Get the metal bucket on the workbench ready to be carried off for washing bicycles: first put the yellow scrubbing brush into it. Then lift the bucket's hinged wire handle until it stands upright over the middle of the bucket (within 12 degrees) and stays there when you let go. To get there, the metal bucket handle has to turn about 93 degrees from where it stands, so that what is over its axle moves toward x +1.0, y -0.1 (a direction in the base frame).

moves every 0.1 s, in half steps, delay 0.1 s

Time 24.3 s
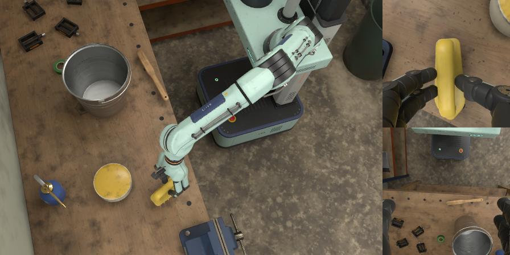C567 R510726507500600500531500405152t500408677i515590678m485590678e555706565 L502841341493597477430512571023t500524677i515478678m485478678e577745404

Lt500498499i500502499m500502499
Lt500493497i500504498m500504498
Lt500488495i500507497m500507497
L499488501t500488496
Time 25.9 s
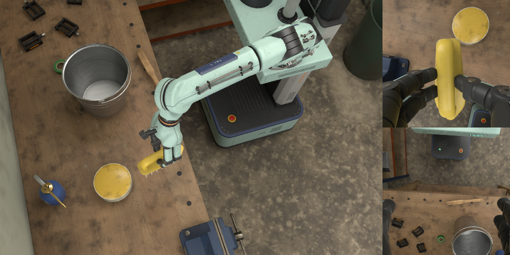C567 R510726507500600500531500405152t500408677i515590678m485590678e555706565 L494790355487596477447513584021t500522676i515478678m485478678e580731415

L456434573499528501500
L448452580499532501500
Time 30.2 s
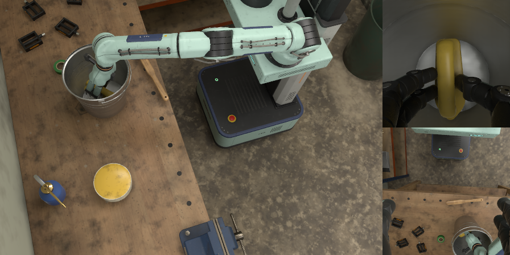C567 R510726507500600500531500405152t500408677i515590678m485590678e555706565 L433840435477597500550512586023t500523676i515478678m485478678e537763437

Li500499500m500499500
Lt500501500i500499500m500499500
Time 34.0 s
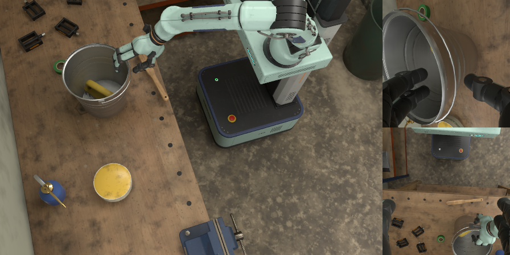C567 R510726507500600500531500405152t500408677i515590678m485590678e555706565 L461810441441579485576561520055t500539677i515462678m485462678e581720431

L494478497
L500468500
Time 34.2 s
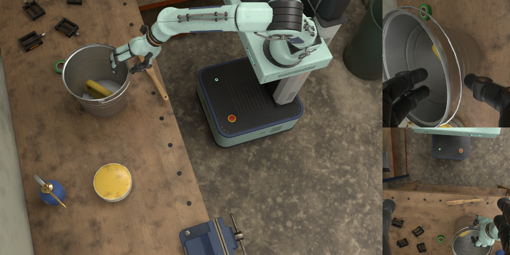C567 R510726507500600500531500405152t500408677i515590678m485590678e555706565 L459810440440579485576561520055t500539677i515462678m485462678e580720431

L501460501
L500458503
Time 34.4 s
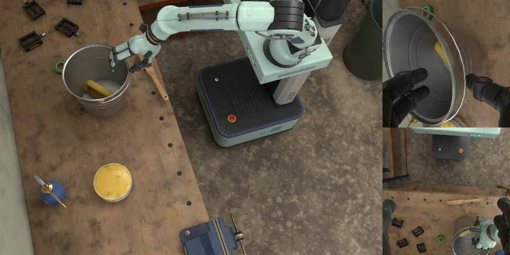C567 R510726507500600500531500405152t500408677i515590678m485590678e555706565 L459806440440579485576562520055t500540677i515462678m485462678e581719431

L500458500
L500460500
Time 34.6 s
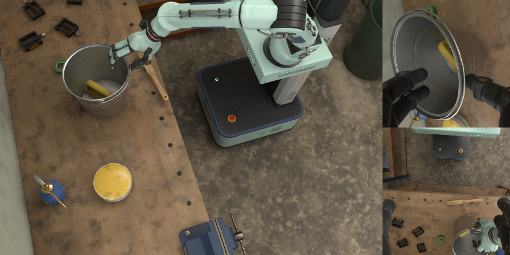C567 R510726507500600500531500405152t500408677i515590678m485590678e555706565 L459801440440579485576562519055t500540677i515462678m485462678e583718432

L496460498501500499500
L489458499
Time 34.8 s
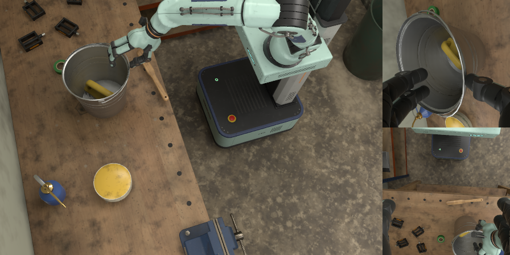C567 R510726507500600500531500405152t500408677i515590678m485590678e555706565 L459798440440579485576562520055t500540677i515462678m485462678e583718432

L471446492500500497500
L454436488
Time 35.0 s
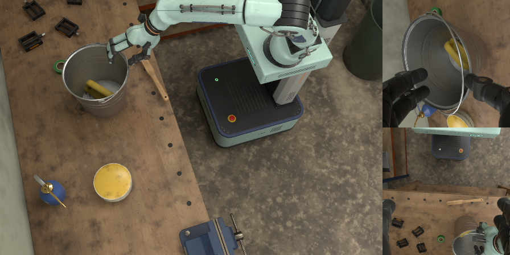C567 R510726507500600500531500405152t500408677i515590678m485590678e555706565 L457792440441579485577561520055t500540677i515462678m485462678e582718432

L448438488502500496500
L452448489
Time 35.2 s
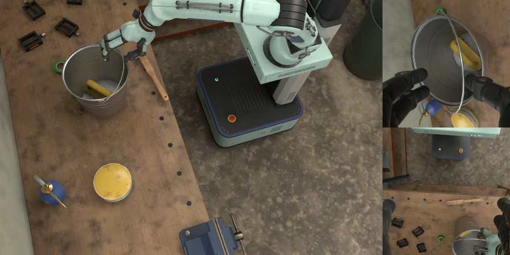C567 R510726507500600500531500405152t500408677i515590678m485590678e555706565 L453787439442580485577560520055t500540677i515462678m485462678e580719432

L452458486500500497500
L450462486500500497500
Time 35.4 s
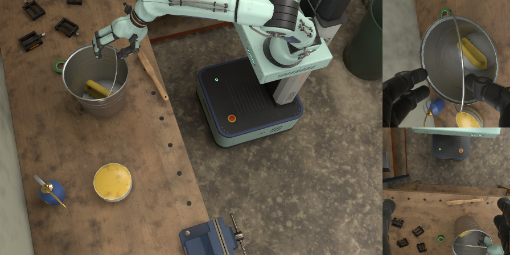C567 R510726507500600500531500405152t500408677i515590678m485590678e555706565 L447780437443581486579558520055t500540677i515462678m485462678e573723434

L447470486500500497500e440536511
L447478486
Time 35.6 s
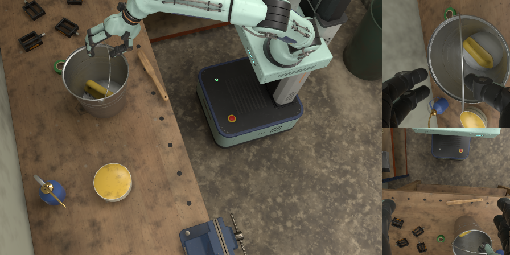C567 R510726507500600500531500405152t500408677i515590678m485590678e555706565 L443777436444582486579557520055t500540677i515462678m485462678e570724435

L452486486499500499500
L459488488
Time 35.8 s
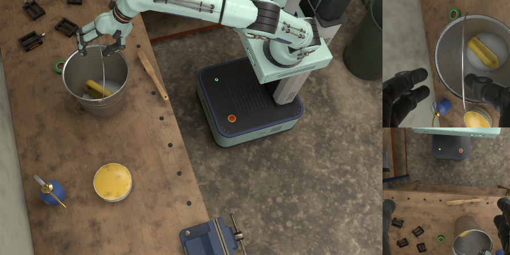C567 R510726507500600500531500405152t500408677i515590678m485590678e555706565 L437775435445583487580556520055t500540677i515462678m485462678e563729436

L471492494500498500500
L482496495
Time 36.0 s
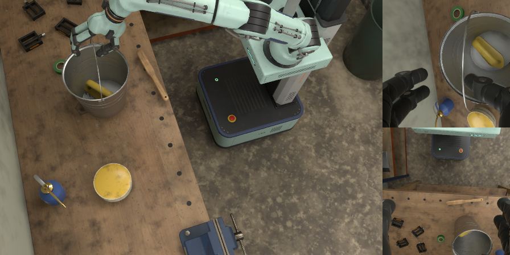C567 R510726507500600500531500405152t500408677i515590678m485590678e555706565 L433774434446583487581556520055t500540677i515462678m485462678e558732439

L492500497
L497500497
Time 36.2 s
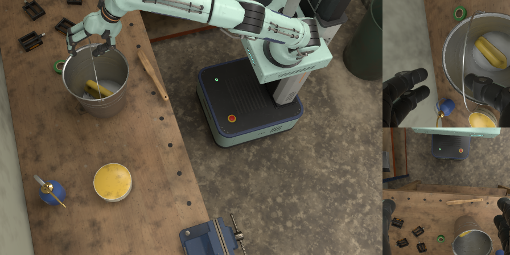C567 R510726507500600500531500405152t500408677i515590678m485590678e555706565 L431773434446583487580556521055t500540677i515462678m485462678e555734440

hold
hold
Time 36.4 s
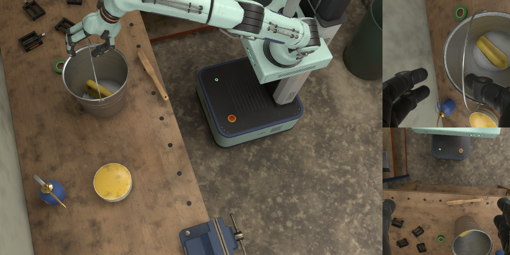C567 R510726507500600500531500405152t500408677i515590678m485590678e555706565 L430773433446583486580556521055t500540677i515462678m485462678e555734440

hold
L513490499t500503500i500496500m500496500
L527480497t500507500i500493500m500493500
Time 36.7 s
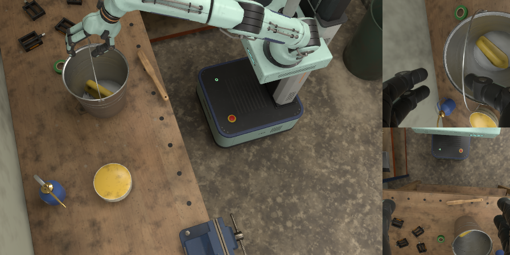C567 R510726507500600500531500405152t500408677i515590678m485590678e555706565 L431773433446583486580556521056t500540677i515462678m485462678e556733440

L543470491t500510500i500490500m500490500
L552464483t500511500i500489500m500489500
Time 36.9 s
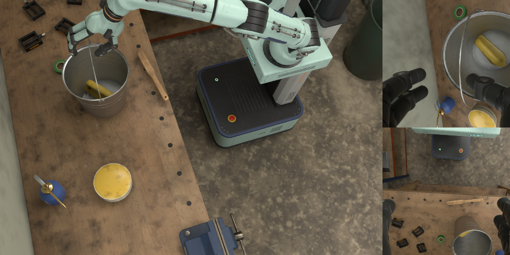C567 R510726507500600500531500405152t500408677i515590678m485590678e555706565 L435770432446583486580556521067t500545677i515456678m485456678e560730438

L558456472t500511500i500488500m500488500
L563452462t500508500
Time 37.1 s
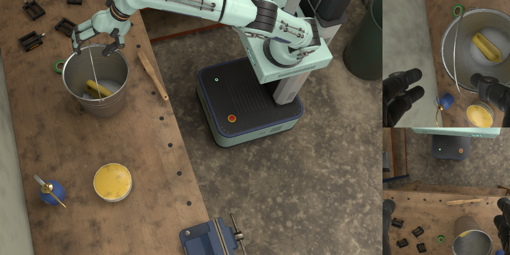C567 R510726507500600500531500405152t500408677i515590678m485590678e555706565 L441765429445583486580556521080t500552677i515449678m485449678e566726436

L560452462
L553458466
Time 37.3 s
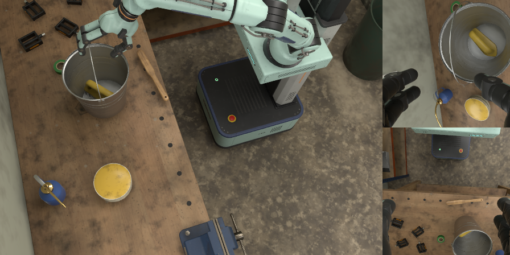C567 R510726507500600500531500405152t500408677i515590678m485590678e555706565 L448760425445582486580557521089t500556677i515445678m485445678e572723434

L537470475
L525482483
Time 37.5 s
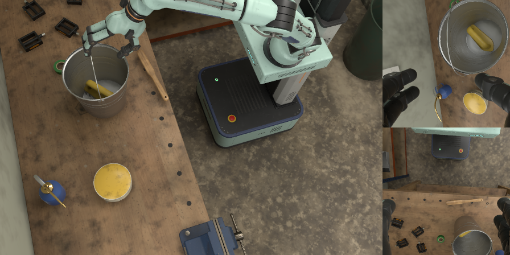C567 R510726507500600500531500405152t500408677i515590678m485590678e555706565 L452757422445583486580556521089t500557677i515445678m485445678e576721433

L512492492
hold
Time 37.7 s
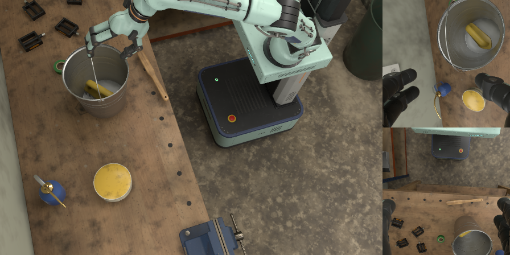C567 R510726507500600500531500405152t500408677i515590678m485590678e555706565 L453756421445583486580556521089t500557677i515445678m485445678e577721433

hold
hold
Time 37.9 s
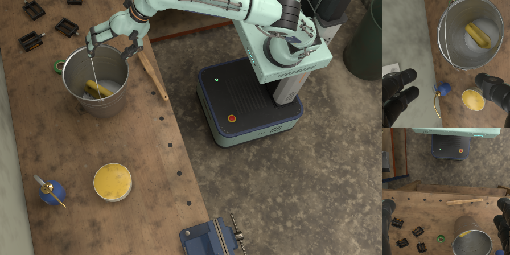C567 R510726507500600500531500405152t500408677i515590678m485590678e555706565 L454756421446583486580556521089t500557677i515445678m485445678e577721433

hold
hold
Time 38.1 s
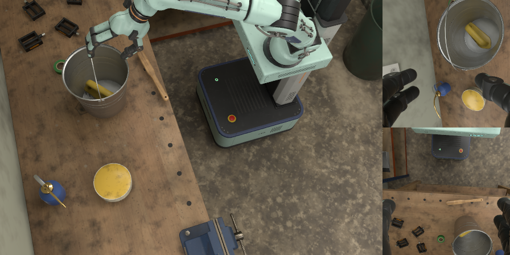C567 R510726507500600500531500405152t500408677i515590678m485590678e555706565 L454756421446583486580556521089t500557677i515445678m485445678e577721433

hold
hold
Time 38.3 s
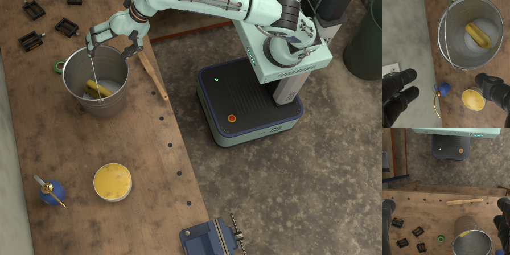C567 R510726507500600500531500405152t500408677i515590678m485590678e555706565 L454756421446583486580556521089t500557677i515445678m485445678e577721433

hold
hold
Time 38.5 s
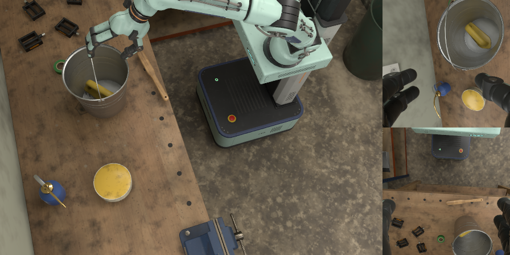C567 R510726507500600500531500405152t500408677i515590678m485590678e555706565 L454756421446583486580556521089t500557677i515445678m485445678e577721433

hold
hold
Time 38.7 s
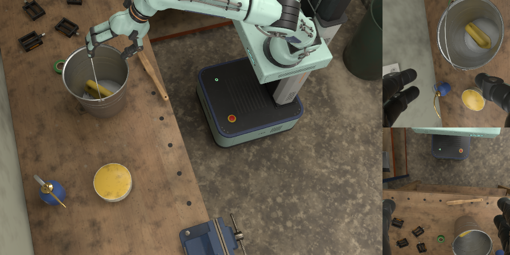C567 R510726507500600500531500405152t500408677i515590678m485590678e555706565 L454756421446583486580556521089t500557677i515445678m485445678e577721433

done
